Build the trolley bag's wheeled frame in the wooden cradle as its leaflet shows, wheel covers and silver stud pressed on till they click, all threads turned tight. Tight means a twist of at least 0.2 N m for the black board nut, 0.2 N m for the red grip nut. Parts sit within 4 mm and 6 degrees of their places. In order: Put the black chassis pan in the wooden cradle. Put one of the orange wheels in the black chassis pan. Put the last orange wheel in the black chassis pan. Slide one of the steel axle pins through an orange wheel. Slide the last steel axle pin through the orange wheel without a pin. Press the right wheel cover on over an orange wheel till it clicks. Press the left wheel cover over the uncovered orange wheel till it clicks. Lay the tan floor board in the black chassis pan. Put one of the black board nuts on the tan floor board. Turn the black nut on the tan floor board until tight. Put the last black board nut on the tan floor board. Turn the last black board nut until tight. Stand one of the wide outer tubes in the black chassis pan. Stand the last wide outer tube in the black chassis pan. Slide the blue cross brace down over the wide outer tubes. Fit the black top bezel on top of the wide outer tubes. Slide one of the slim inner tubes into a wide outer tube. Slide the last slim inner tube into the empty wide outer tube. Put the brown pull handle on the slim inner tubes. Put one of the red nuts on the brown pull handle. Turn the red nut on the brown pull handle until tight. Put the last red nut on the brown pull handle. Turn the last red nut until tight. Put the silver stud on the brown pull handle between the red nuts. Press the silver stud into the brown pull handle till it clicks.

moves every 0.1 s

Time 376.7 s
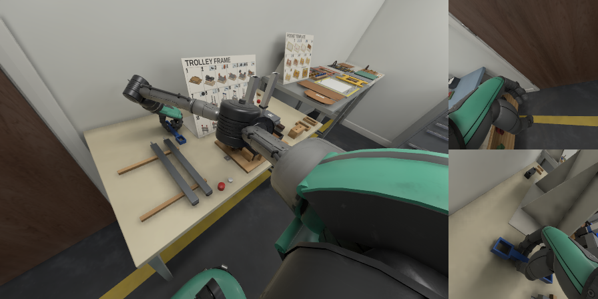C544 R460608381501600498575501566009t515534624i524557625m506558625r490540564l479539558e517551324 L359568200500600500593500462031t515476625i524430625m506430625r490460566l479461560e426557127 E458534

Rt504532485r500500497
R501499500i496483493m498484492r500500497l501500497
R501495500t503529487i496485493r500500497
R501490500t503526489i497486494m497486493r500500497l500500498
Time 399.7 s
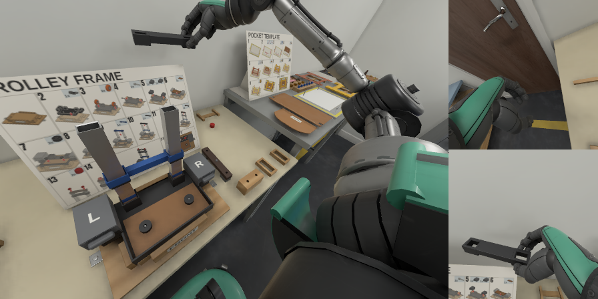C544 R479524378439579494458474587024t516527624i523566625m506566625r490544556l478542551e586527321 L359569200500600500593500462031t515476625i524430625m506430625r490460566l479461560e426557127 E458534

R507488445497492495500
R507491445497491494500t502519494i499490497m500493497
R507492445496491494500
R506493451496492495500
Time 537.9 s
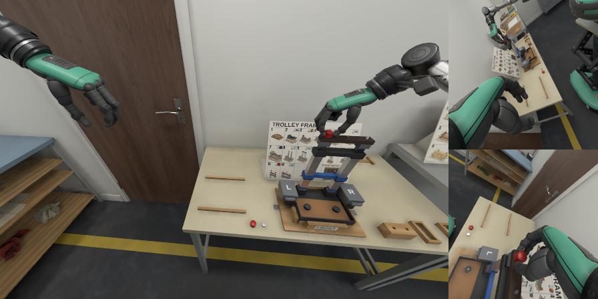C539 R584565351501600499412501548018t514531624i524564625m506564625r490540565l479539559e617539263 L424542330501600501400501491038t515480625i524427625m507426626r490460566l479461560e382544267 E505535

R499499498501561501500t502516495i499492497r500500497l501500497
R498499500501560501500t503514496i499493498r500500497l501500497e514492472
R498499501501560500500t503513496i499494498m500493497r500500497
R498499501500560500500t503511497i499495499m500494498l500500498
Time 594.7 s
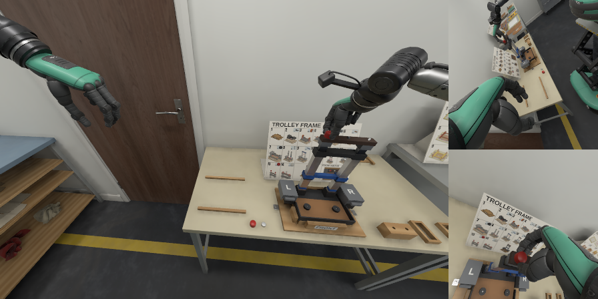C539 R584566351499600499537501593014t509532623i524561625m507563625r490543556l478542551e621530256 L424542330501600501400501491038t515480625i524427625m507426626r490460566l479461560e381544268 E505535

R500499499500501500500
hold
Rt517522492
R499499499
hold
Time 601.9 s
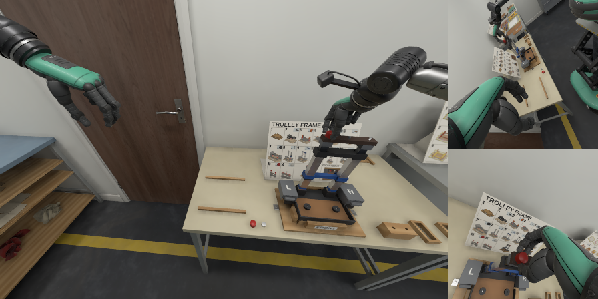C539 R584565351499600499538501593020t507530623i525562624m506567625r490542556l478542551e621530256 L424542330501600501400501491038t515480625i524427625m507426626r490460566l479461560e381544268 E505535

Rt505493501i500508501r500497503l500500503
Rt506495501i499506501m500501500r500498506l501498505
R499499500l500499503
R499499500500497500500t503500500r500500503l501498503e501498498
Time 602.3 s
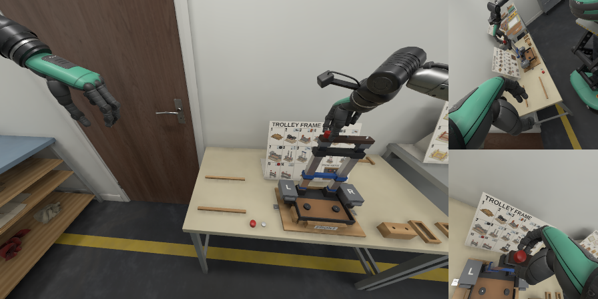C539 R584566351499600499538501593031t513524624i524570625m506570625r490540561l478540555e620530256 L424542330501600501400501491038t515480625i524427625m507426626r490460566l479461560e381544268 E505535

R500500500500480500500t502500500r500500502l501499503e506501490
R501500500500461500500m501500500r500500502l501499503
R502500499500450500500r500500502
R501498500501451501500r500500502l500500502
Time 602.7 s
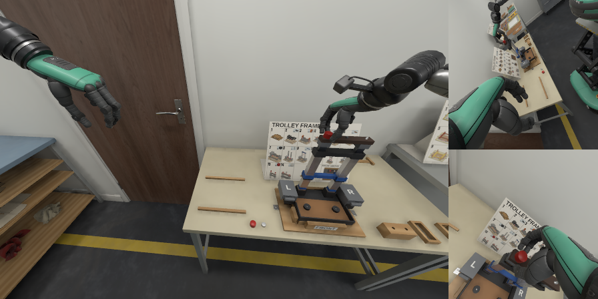C539 R584566351500600498495502600031t515524624i524570626m506569625r490540564l479539559e623532252 L425542330501600501400501491038t515480625i524427625m507426626r490460566l479461560e381544268 E505535

R501499500501468501500r500500502
R500499501501486501500
R500499500
hold
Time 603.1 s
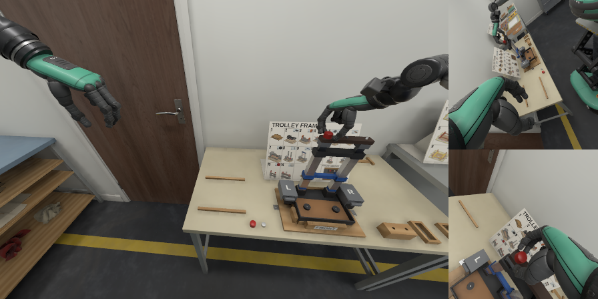C539 R584566352499600499466500594031t515524624i524570626m507569625r490540566l479539560e623533252 L424542330501600501400501491038t515480625i524427625m507426626r490460566l479461560e381544268 E505535

hold
Rt500504500i500494500m500495500
Rt500510500
Ri499494500m500495500
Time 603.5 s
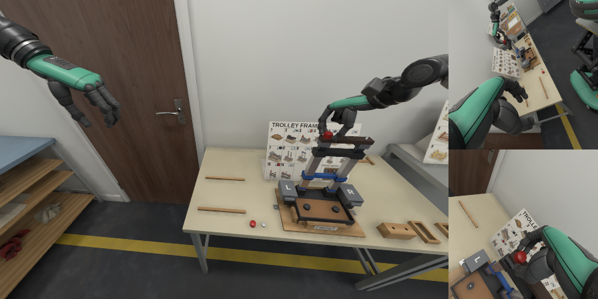C539 R584566352499600499467500594023t515528624i524565626m507566625r490540566l479539560e623533252 L424542330501600501400501491038t515480625i524427625m507426626r490460566l479461560e381544268 E505535

Rt500503500i499494500m500495500
Rt501504499i499496499m499496499l500500499
Rt502520493i499490496m499490495r500501498l500500498
Rt504533485i498485493m499485492r500500497l501500497
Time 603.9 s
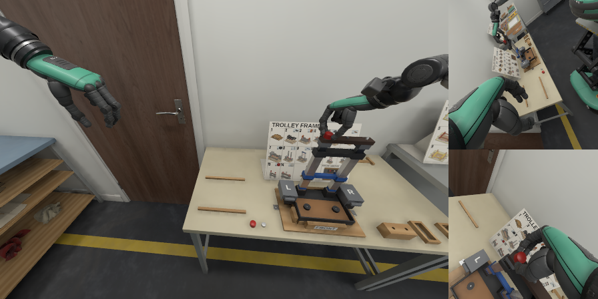C539 R584566352499600499467500594017t515531624i524562625m506563625r490540565l479539559e623533252 L425542330501600501400501491038t515480625i524427625m507426626r490460566l479461560e381544268 E505535

hold
Rt504533485i497484494m499484493r500500497l501501497
Rr500500497
R500499499500503500500r500500497l500500498
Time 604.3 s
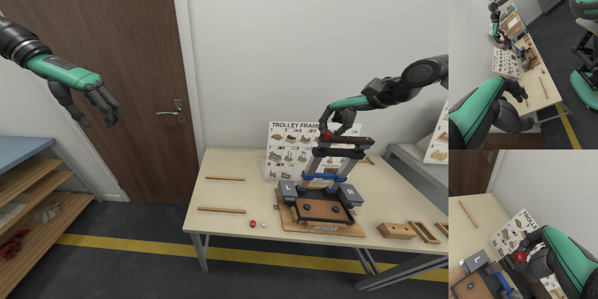C539 R584566352499600499467500594015t515533624i524562625m505563625r491540561l479540555e623533251 L425542330501600501400501491038t515480625i524427625m507426626r490460566l479461560e381544268 E505535

R500499499500509500500t503530486m500485493r500500497l500500498
R500499500500513500500t503528488i498485495m500485494l500500498
R500500500500515500500t503527489i498486495m500486494r500501497l500501498e500495500
R500500500500515500500t503526490i498488496l500501498
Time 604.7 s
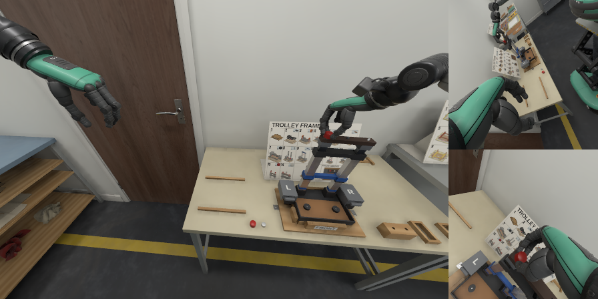C539 R584566352499600500481500598015t514532623i524561625m506564625r491540558l479540553e623532251 L425542330501600501400501491038t515480625i524427625m507426626r490460566l479461560e381544268 E505535

R500500499499515500500t504524490i497489496m500487494
R500500499499515500500t505523492i497490497m500487495r499501499l500501499
R500500500499515499500t506522492
R500500500500515499500t508521492i498491497r499501499l500501499
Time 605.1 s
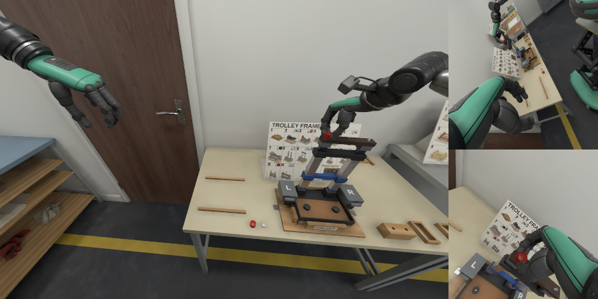C539 R584566352499600500502501600015t510532623i524560625m507565625r490541556l478541551e623532252 L425543330501600501400501491038t515480625i524427625m507426626r490460566l479461560e381544268 E505535

R500500499500515500500m499487495r500502499
R501500499500515500500t509521493i499493498
R501500500499515500500t511521493
R500500500499516500500
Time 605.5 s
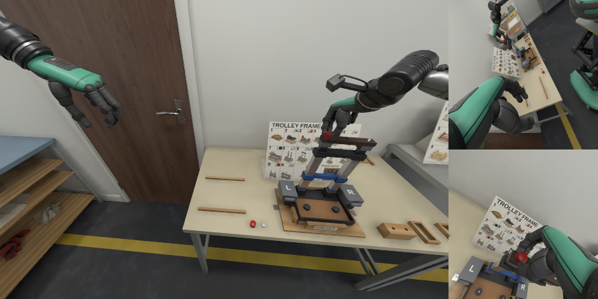C539 R584566352499600500522500598014t509533623i524559625m506565625r490543556l478542551e622531254 L425542330501600501400501491038t515480625i524427625m507426626r490460566l479461560e381544268 E505535

R500500499499516500500
R501500499500512499500t513520493i497493497e496494506 Le500500501
R501500499500507499500t514519493
Rt515519494i498495498
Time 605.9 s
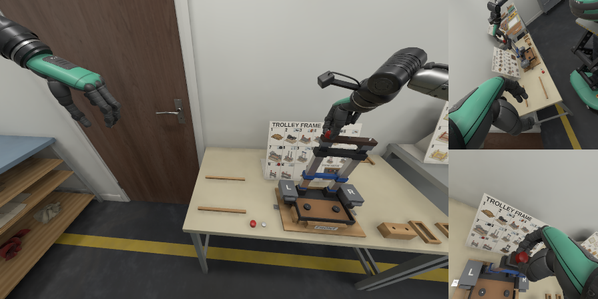C539 R584565351500600500537500593014t508533623i524559624m507565625r490543556l478542551e621529256 L425542330501600501400501491038t515480625i524427625m507426626r490460566l479461560e381543268 E505535

R501500499499501500500t516519493
hold
Rt517520493i498494498m499486494
Rt513515496i498495499m499489496
Rt504505499i499498500m500496499
Rt499500500i500501500m500501500
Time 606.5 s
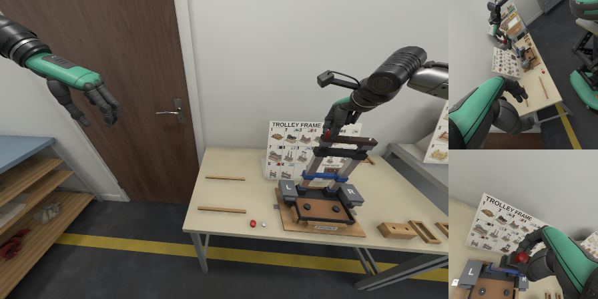C539 R584565351500600500537500593015t509532623i525558625m506565626r490543556l478542551e621529256 L425542330501600501400501491038t515480625i524427625m507426626r490460566l479461560e381543268 E505535

Rt500499500m500501500
Rt501499500i500503500m500501500
Rt501498500i500503500m500502500
Rt502494500i500508500m500505500r500499501l500499501
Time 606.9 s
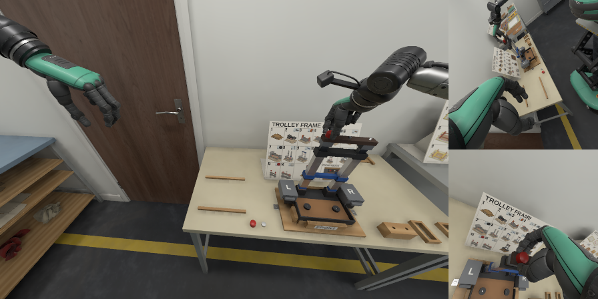C539 R584565351500600499538501593020t508530623i525561625m507568626r490543556l478542551e620529256 L424542330501600501400501491038t515480625i524427625m507426626r490460566l479461560e381543268 E505535

Rt504493500i500509500r500499502
Rt505495501i499508501m500501500r500498506l500499504
Rt504498501i499503501r500499504l501499503
R500498500t503500501r500499506l501499506
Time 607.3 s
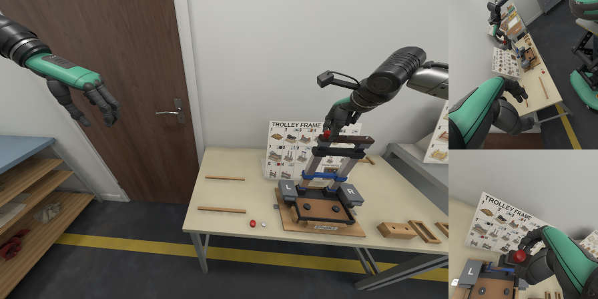C539 R584565351500600499538501592032t513524624i524571625m506571626r490541560l478540554e620529256 L424542330501600501400501491038t515480625i524427625m507426626r490460566l479461560e381543268 E505535

R500494500r500499505
R500488500l500499504
R500482500r500500502l500500502
R500479500l500500501
